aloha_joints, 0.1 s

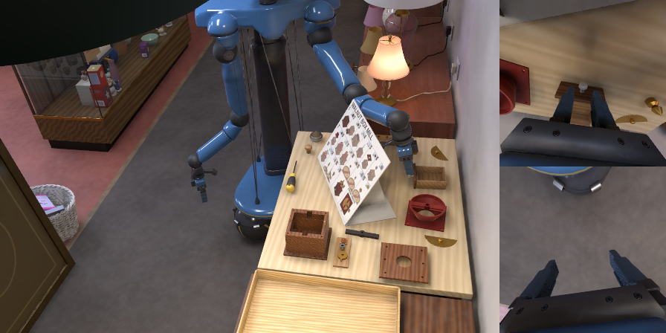R joints 78 -10 71 0 -62 0, 132 -449 377, 0 0 -100, 98 22 0, 94. L joints 13 64 44 -13 -99 57, 737 414 862, 8 25 -97, -95 30 0, 32. Torso joints 482. Base. Camera 2190 -235 2111, -79 2 -61, 11 99 -10
[0.221, 1.110, 0.763, -0.228, -1.732, 0.991, 0.34, 1.353, -0.167, 1.245, 0.000, -1.074, -0.005, 1.00, 0.482, 0.000, 0.000, 0.000]

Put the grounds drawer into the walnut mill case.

[0.223, 1.088, 0.714, -0.220, -1.666, 1.006, 0.34, 1.354, -0.168, 1.245, 0.000, -1.074, -0.005, 1.00, 0.482, 0.000, 0.000, 0.000]
